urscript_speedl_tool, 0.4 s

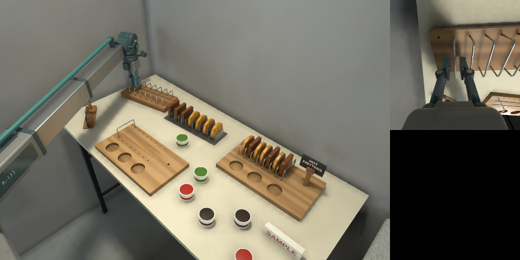R -310 783 1293, 0 100 0, 86 0 -51, 19. Base. Camera 1636, 0 65 76, 100 0 0

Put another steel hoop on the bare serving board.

speedl(in_tool([0.000, 0.000, 0.000, 0.00, 0.00, 0.00]), a=5)
rq_move(255)
set_base([0.000, 0.000, 0.000])
